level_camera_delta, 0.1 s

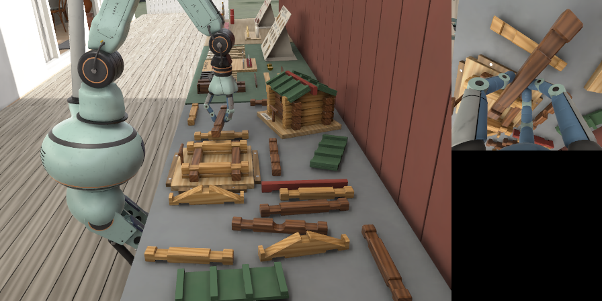R -28 504 1300, -2 100 2, 100 2 -3, 18, tips 0 -30 147, 4 7 146, -11 7 144. Base. Camera 604, -2 43 90, 100 5 0

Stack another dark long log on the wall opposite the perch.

R516501439499499501485t500509497i497490496m501498499 B500500500
